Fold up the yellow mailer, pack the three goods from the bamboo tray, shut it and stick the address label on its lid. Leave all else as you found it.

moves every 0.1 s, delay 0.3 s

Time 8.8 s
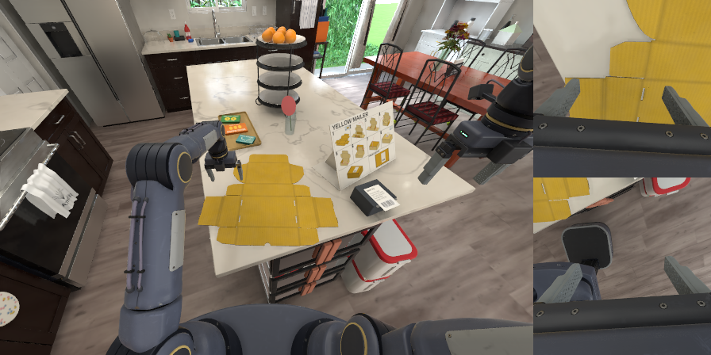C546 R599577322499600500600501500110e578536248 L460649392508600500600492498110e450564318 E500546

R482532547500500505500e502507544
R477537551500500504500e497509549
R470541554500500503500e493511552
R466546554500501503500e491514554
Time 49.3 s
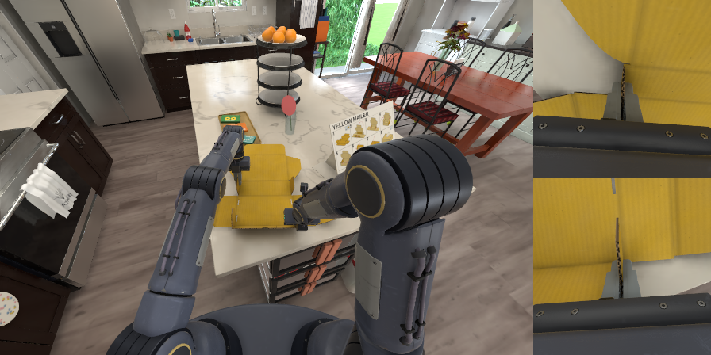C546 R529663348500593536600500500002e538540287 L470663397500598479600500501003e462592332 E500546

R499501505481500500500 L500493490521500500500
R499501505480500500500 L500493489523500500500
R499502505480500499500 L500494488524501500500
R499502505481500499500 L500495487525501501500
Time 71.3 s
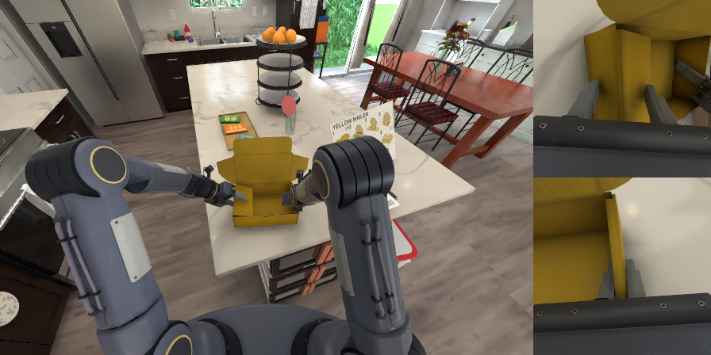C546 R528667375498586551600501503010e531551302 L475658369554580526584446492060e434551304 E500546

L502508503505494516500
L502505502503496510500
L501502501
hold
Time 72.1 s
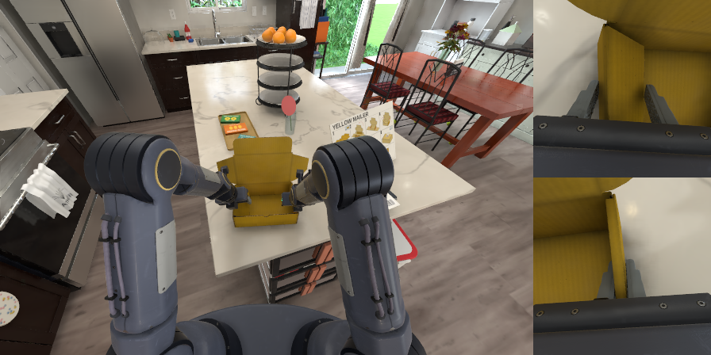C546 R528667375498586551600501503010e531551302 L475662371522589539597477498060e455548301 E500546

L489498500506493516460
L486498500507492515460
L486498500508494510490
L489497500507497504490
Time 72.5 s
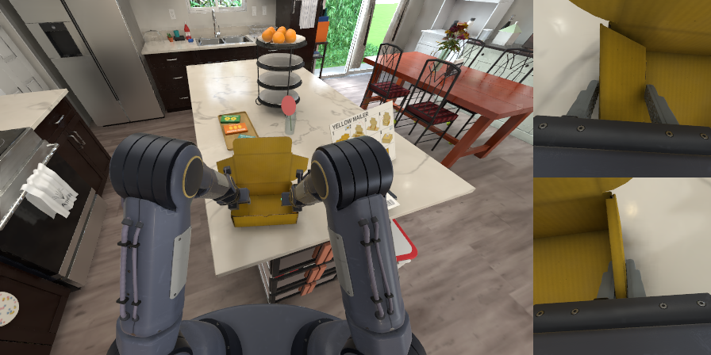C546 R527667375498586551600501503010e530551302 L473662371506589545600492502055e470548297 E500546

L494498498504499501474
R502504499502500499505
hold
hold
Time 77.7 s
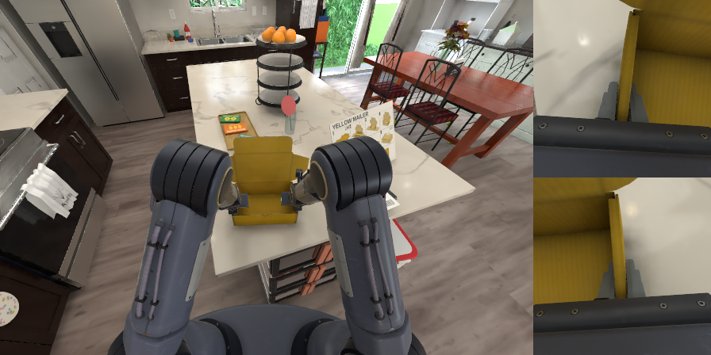C546 R528666375498586551600500503010e530551301 L469666372497586551600499508011e475550299 E500546

hold
hold
hold
hold
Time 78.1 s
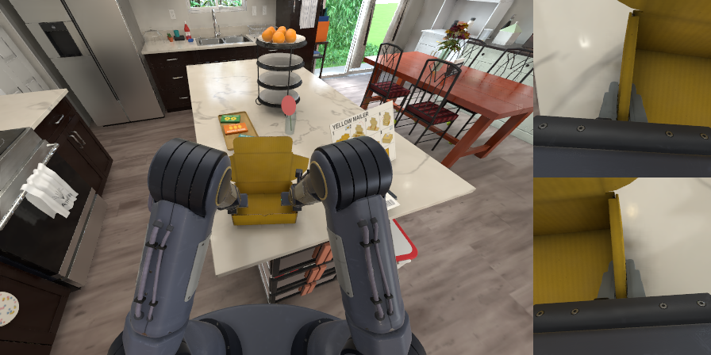C546 R527666375498585552600500503010e530551301 L469666372496585552600500507009e474550299 E500546

L501504500501499501505
L501508500
L501510500
L501512500502498501500
L500514500
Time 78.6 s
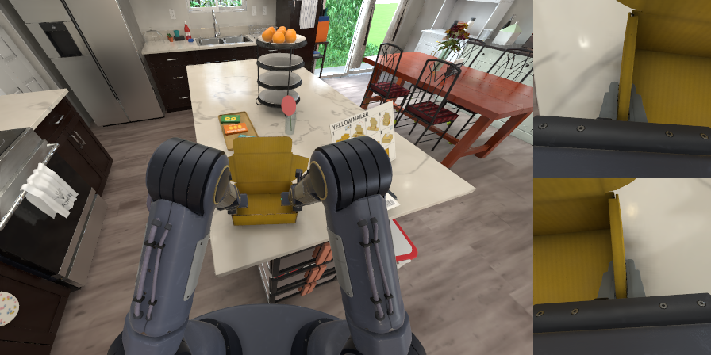C546 R527667375498586551600500503010e530551301 L469666372497586551600500506009e474550299 E500546

L500515500
L500515500
hold
L500515499
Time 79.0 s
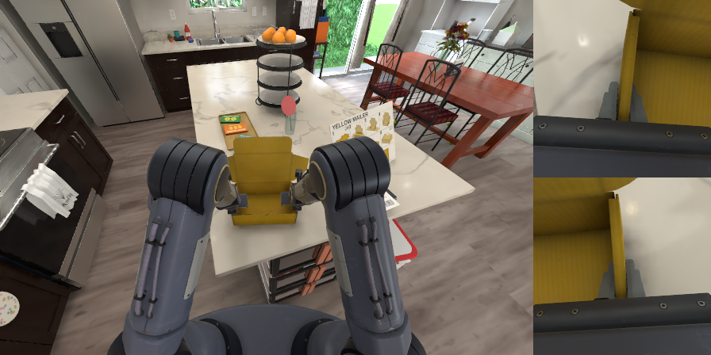C546 R527667376498586551600500503010e530551302 L469667373497586551600499507010e473551301 E500546

hold
L500510499
L500505499
hold
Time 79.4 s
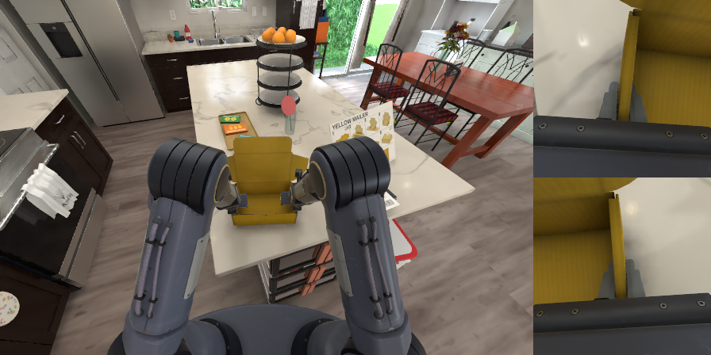C546 R527667376498586551600500503010e530551302 L468667373497586551600499507010e473551301 E500546

L501504499
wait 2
R498493499 L501496500
R498486499 L501488500
R498481498 L501481500
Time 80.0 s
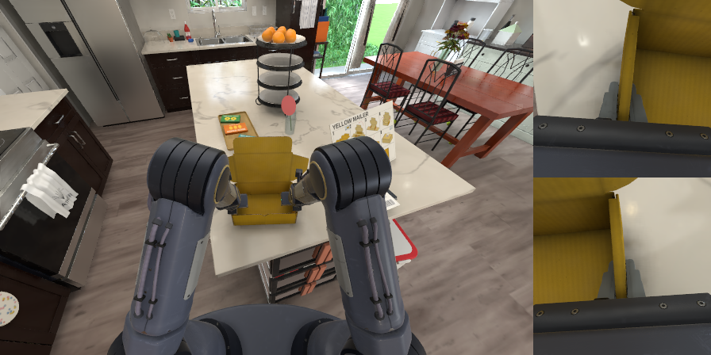C546 R527667375498586551600500503010e530551301 L469667372497586551600500507010e473551300 E500546

R498481497 L501482498
R498488498 L501488499
R498495498
hold
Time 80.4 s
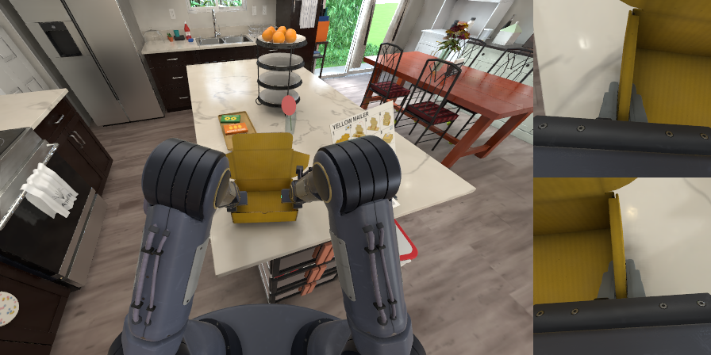C546 R527660375498585552600500503010e531548297 L469661372497585552600500507010e475548295 E500546

hold
B500501499
B498507493
B494517483
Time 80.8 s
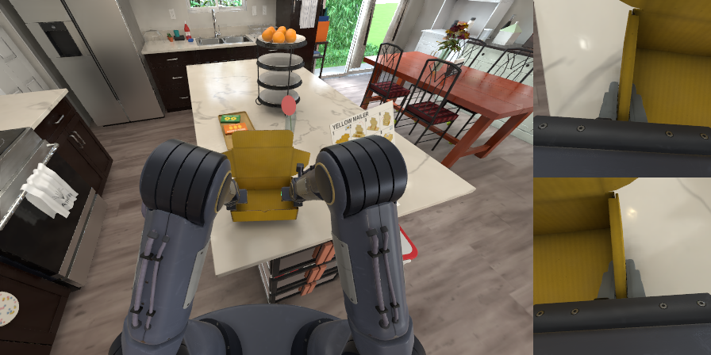C546 R527659375498585552600500503010e531547296 L469659372497585552600500507010e475547293 E500546

B489529470
R496498497 B485541458
B483551449
B482556444
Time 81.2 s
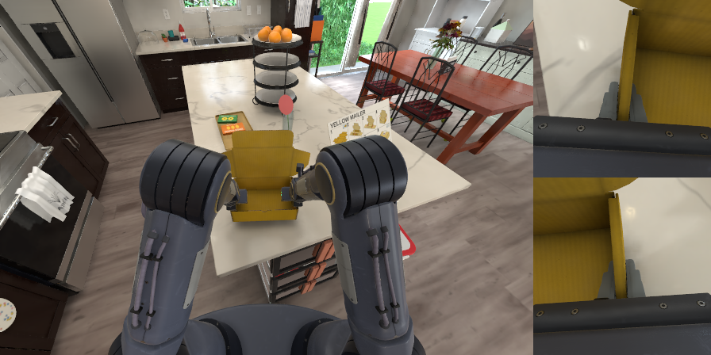C546 R527660375498585552600501503010e531547297 L468659372496585552600500507010e475547293 E500546

B481561439
B481561438
B482559441
B483554445
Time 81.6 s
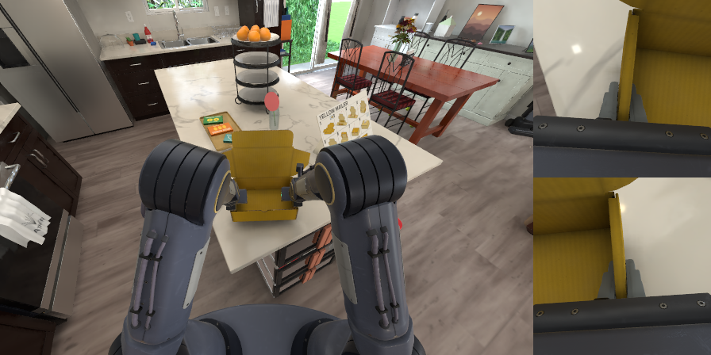C546 R527659375498585552600500503010e531547296 L468659372497585552600500507010e475547294 E500546

B485545454
B488534465
B492523477
B496510489
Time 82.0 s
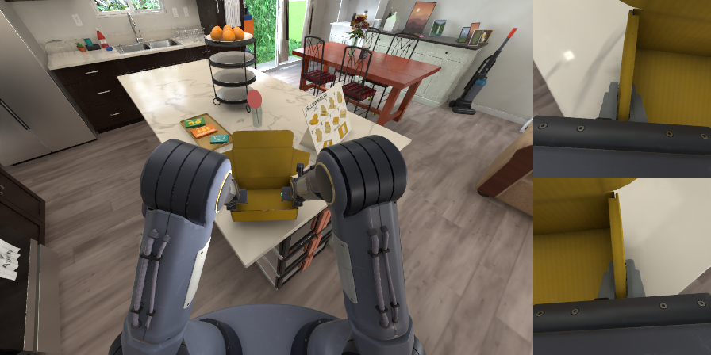C546 R528659375498585552600500503010e533547298 L469659372497585552600500507010e478547295 E500546

B499508492
B501516485
B502530472
B503542461
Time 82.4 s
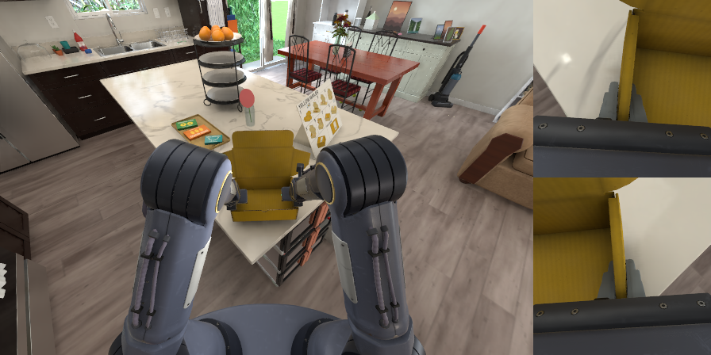C546 R528660375498585552600500503010e532547297 L469660372497585552600500507010e476547294 E500546

B504551452
B505558445
B506563440
B506563440
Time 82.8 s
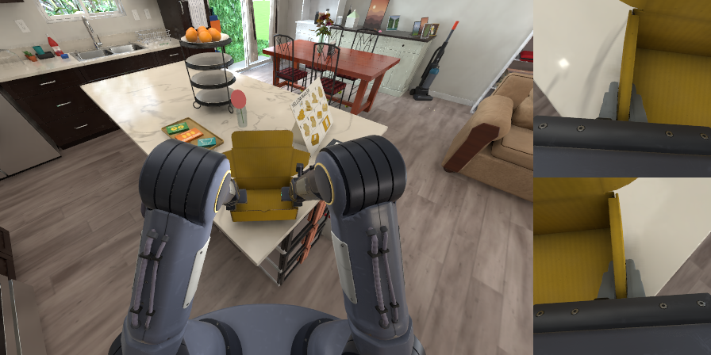C546 R527659375498585552600500503010e530547296 L468659372497585553600500507010e475547294 E500546

B506562441
B505559444
L501500500 B504552451
B503542460
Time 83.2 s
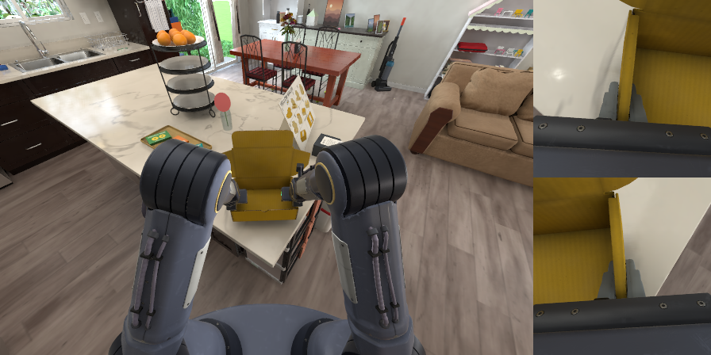C546 R527659375498585552600500503010e531547297 L469660372497585552600500507010e475547294 E500546

B503531471
B501517483
B501507493
B502508495
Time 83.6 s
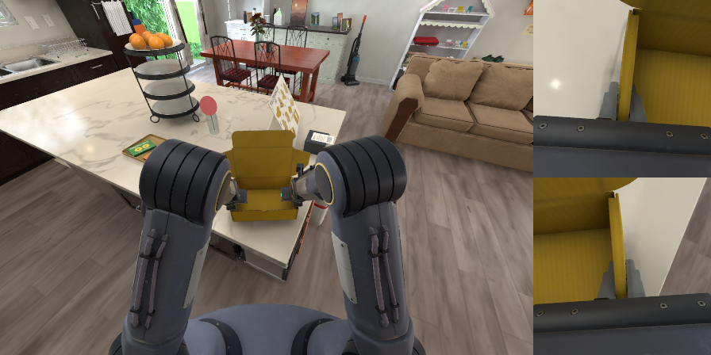C546 R528659375498585552600500503010e532547296 L469660372497585552600500507010e476547294 E500546

B504516492
B506525486
B509534481
B511542476
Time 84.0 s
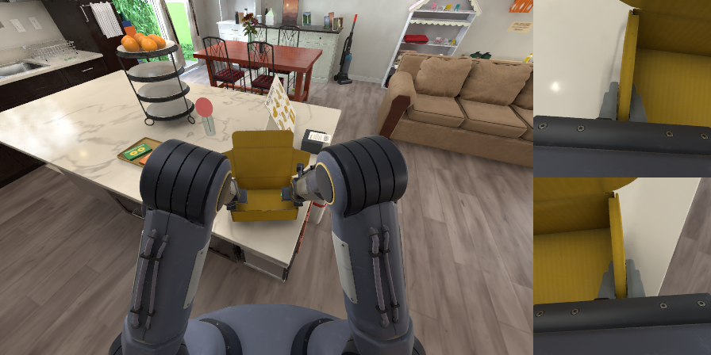C546 R527660375498585552600501503010e530547297 L468659372496585552600500507010e474547294 E500546

B513549472
B515556468
B517561465
B518564462
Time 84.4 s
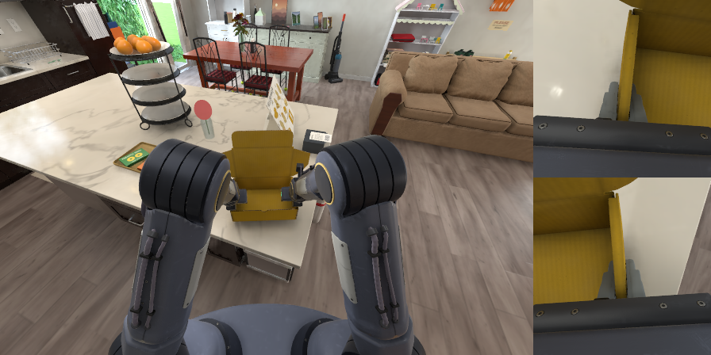C546 R527660375498585552600501503010e532547296 L468660372497585552600500507010e477547293 E500546

B518565462
B518567461
B519568460
B519568461
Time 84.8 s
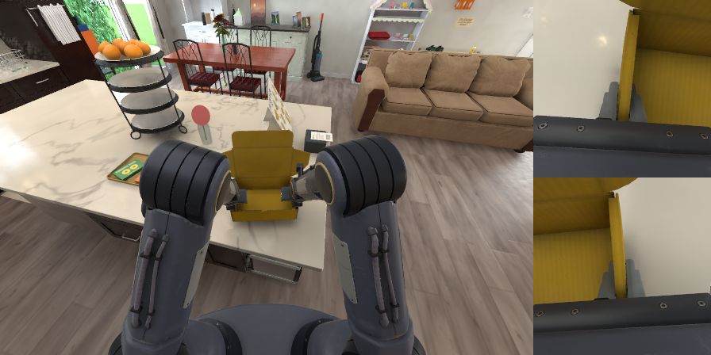C546 R527660375498585552600500503010e534547296 L469660372497585552600500507010e478547293 E500546

B518565463
B517561465
B515554468
B513550471
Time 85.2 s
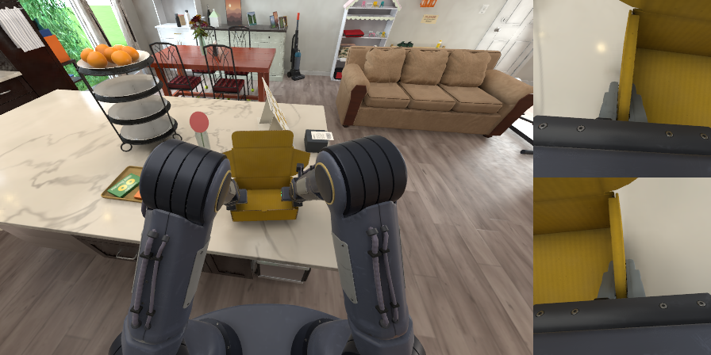C546 R527660375498585552600500503010e534547296 L468660372497585552600500507010e478547293 E500546

B511543475
B509534481
B507526485
B504517490
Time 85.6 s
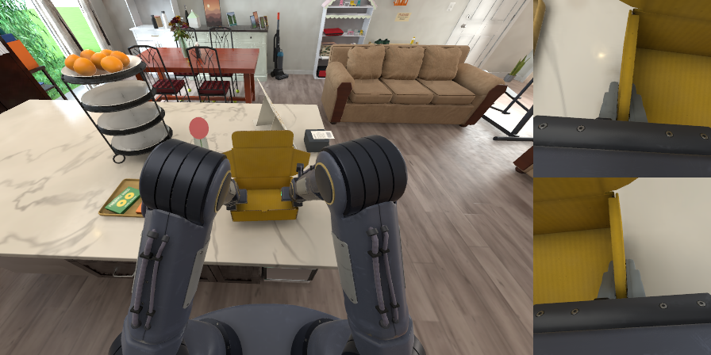C546 R528660375498585552600500503010e533547296 L469660372497585552600500507010e477547293 E500546

hold
hold
hold
hold
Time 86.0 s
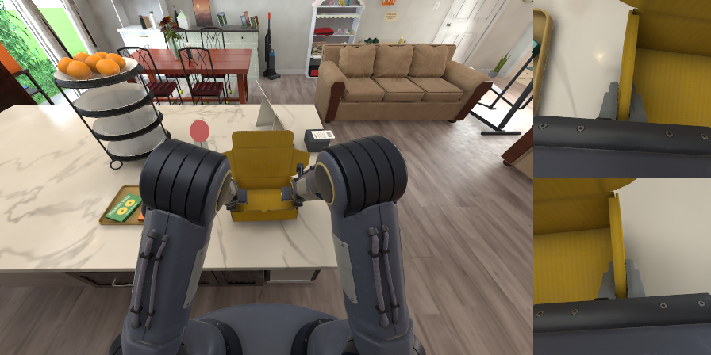C546 R528660375498585552600500503010e532547296 L469660372497585552600500507010e476547293 E500546

hold
hold
hold
R506505485500503500500 L505506491500503500500
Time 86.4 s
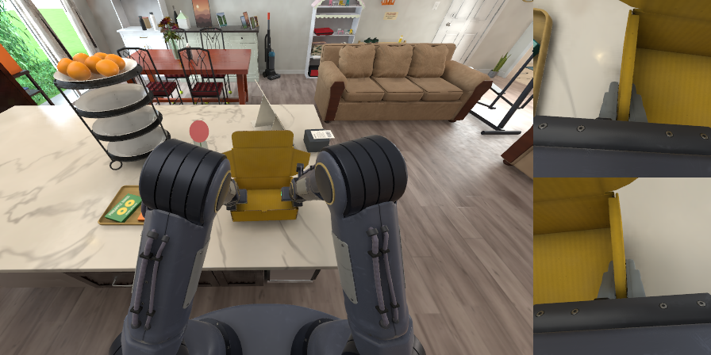C546 R527660375498585552600500503010e531547296 L468660372497585552600500507010e475547294 E500546

R510511474500505500500 L510512484500505500500
R507515480500504500500 L507516487
R503517492 L503516495
R501513498 L501512500500500500500
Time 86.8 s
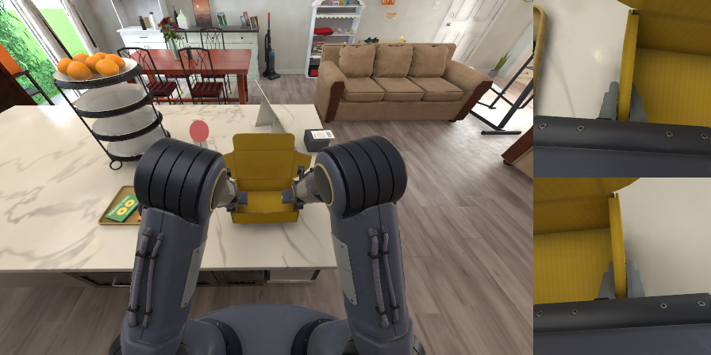C546 R529661371499585552600501500010e530547296 L470661370499585552600500503010e474547294 E500546

hold
hold
R500499499500500500500 L500499499500500500500
hold
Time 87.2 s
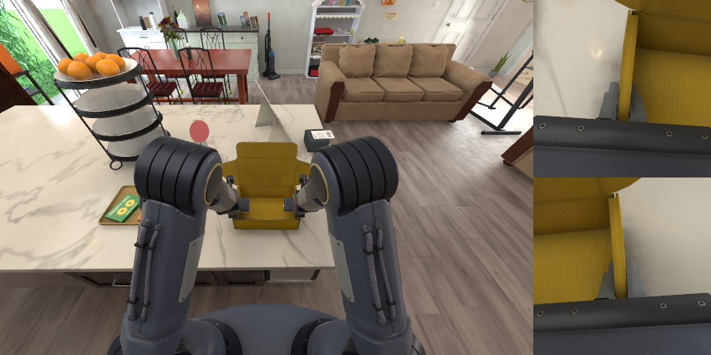C546 R530667368500586551600500498010e530549298 L471667368500586551600500501010e471549298 E500546

L500499499
hold
R500499499500500500521 L500499499500500500520
hold
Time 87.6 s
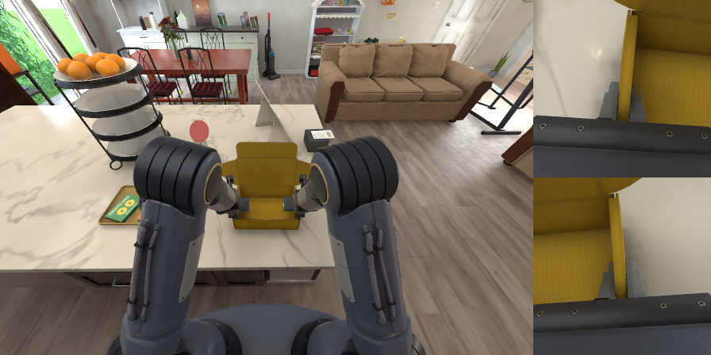C546 R530666368500586551600500498010e530548298 L471667368500586551600499501009e471548298 E500546

hold
hold
hold
hold
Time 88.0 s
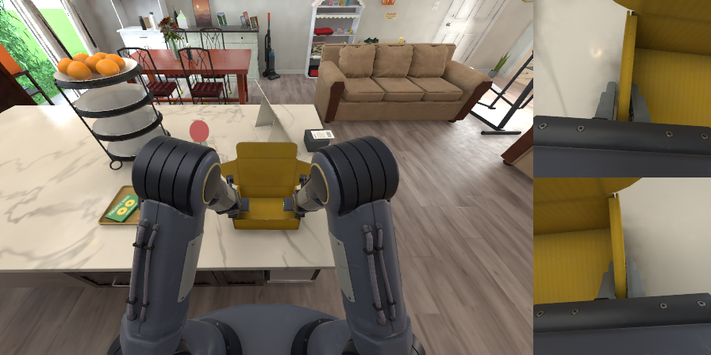C546 R530667368500586551600500498010e530549298 L471666368500586551600499500023e471548298 E500546

R500500499 L500500499
R500504499501500500500 L500504499501499500500
R500509499 L500509499502499500500
R500513498501500500500 L500513499502499501500
R501515498 L499516499
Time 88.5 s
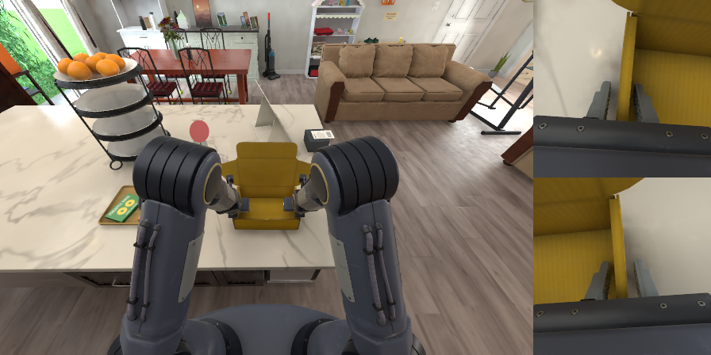C546 R530666368500586551600500498031e530548298 L471666368500586551600499501029e471548298 E500546

R501516498
L500516499
hold
hold
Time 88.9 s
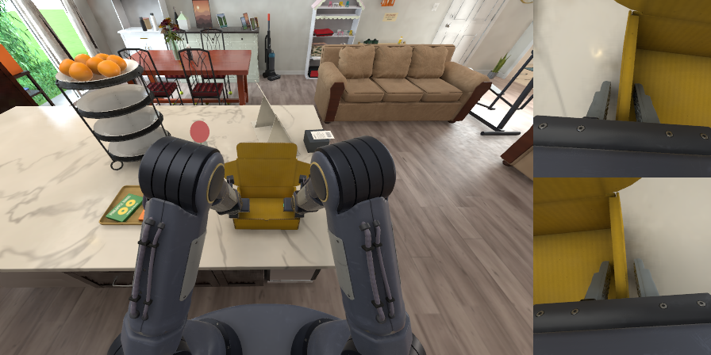C546 R530668369500586551600501499031e530550301 L471668369500586551600499502029e472550301 E500546

R501499500 L499500501505500501540
R501485500 L499484500504500501540
R500474499503500500500 L499462496498501500540
R500470496499499500500 L496446487490501500540
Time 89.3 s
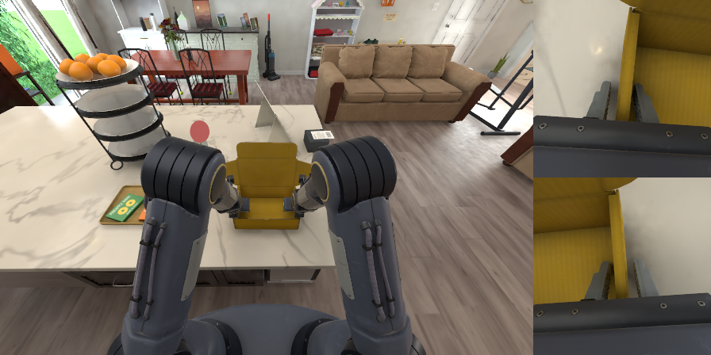C546 R530668369500587549600501499031e530550301 L471668369500587549600499502029e472550300 E500546

R501473494496499499500 L485448480486501500540
R502476493494499499500 L470459477484501500540
R502477492493499500500 L454477481487500500540
R504477490492500500500 L444491488491500500539
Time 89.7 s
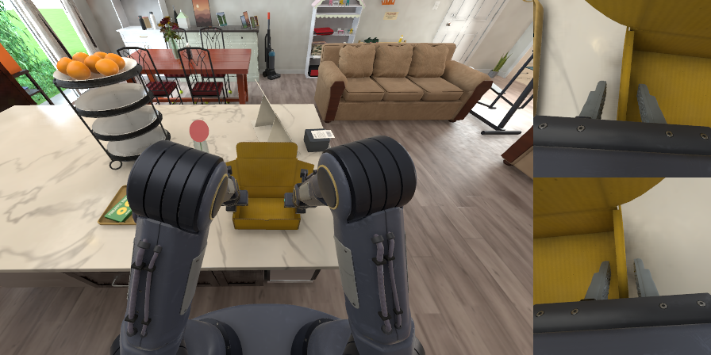C546 R530659367500588548600501499031e531545292 L470654366500591543600500500048e476544287 E500546

R507478489490500500500 L440499497493500500500
R510480489489500500500 L440501504493501501500e474505523
R515482489489500500500 L439502508493500501500e477510528
R517485488490500500500 L442502510494500500500e477513529
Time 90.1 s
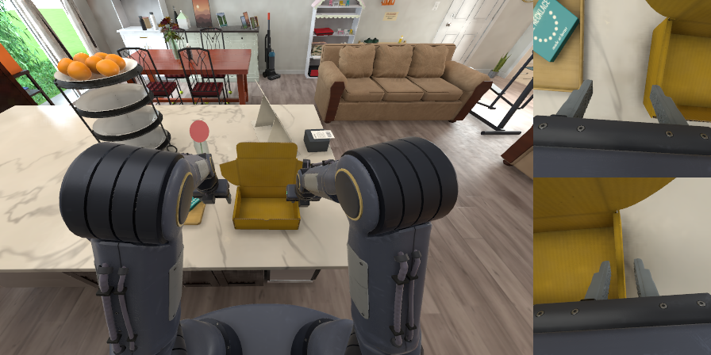C546 R531649364500592539600500500031e534540285 L453644358500597525600500500083e465539283 E500546

R519486488490500500500 L441502510494500500500e476516530
R519487488490500500500 L441502510494501500500e475519531
R520488489490500500500 L442502511494501501500
R521488488490500500500 L442502511494500501500
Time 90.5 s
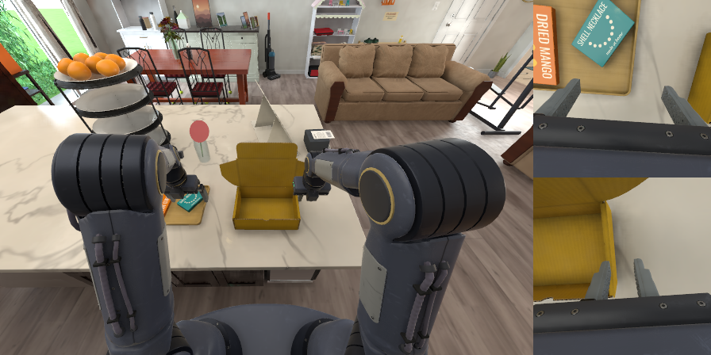C546 R538641359500598522600500500031e542538282 L424645362501599514600500499108e452544296 E500546

R522488488490500500500 L440501511494500501500
R519489490490500499500 L446501509494500500500
R512493493 L465501505
R504498497498500500500
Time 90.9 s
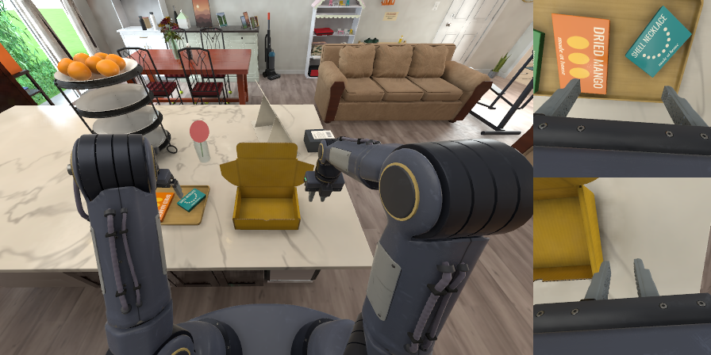C546 R547636354499600508600501500031e547537282 L399646367500600504600500498108e440555309 E500546

L501499499
hold
hold
hold
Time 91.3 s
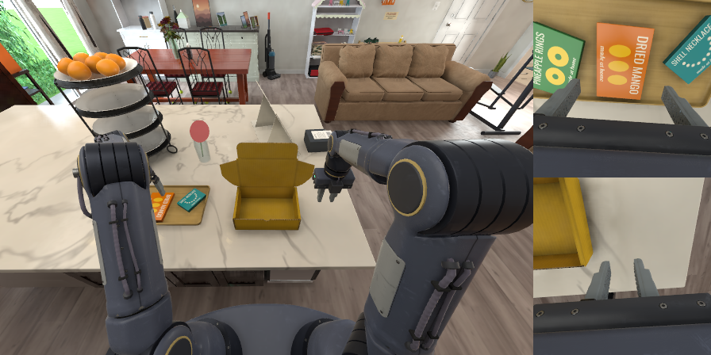C546 R551634352500600500600500500031e548538282 L387646369500600500600500498108e434560313 E500546

R501500499
R502500499 L501499500
hold
hold
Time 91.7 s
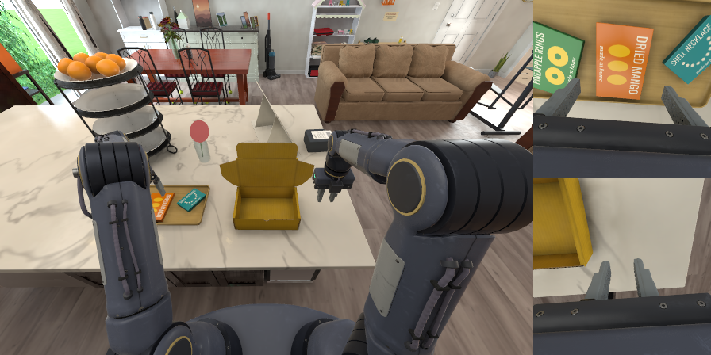C546 R551634352500600500600500500031e548538283 L387646370500600500600500498108e434560313 E500546

hold
L500513500500501500500
L500527501
L500535501e499517514
L500533501e500517514
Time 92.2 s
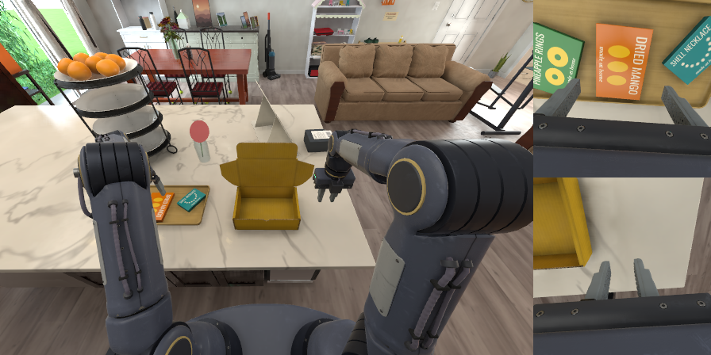C546 R551634352500600500600500500031e548538283 L387646370500600500600500498108e434560313 E500546

L500529500
L500524500
L500519499
L501515499
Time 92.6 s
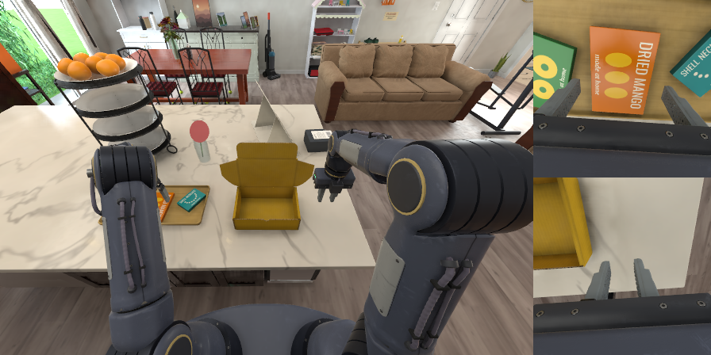C546 R551634352500600500600500500031e548538283 L387661371500600500600500497108e433567319 E500546

L501508499
hold
hold
L501499499
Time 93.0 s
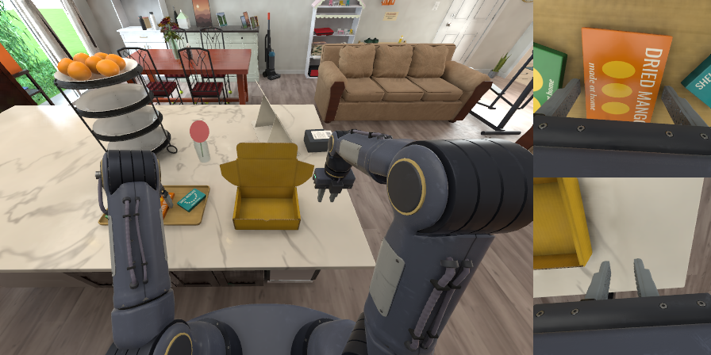C546 R551634352500600500600500500031e548538283 L387668371500600500600500497108e433570320 E500546

L501499499500500500478
hold
hold
hold
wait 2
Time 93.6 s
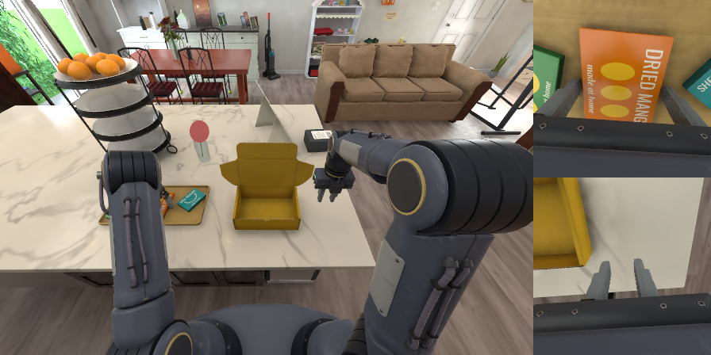C546 R551634352500600500600500500031e548538283 L387669371500600500600500497108e433570321 E500546

L500495499
L500473499
L503449499500501500490
L515441496500506500500
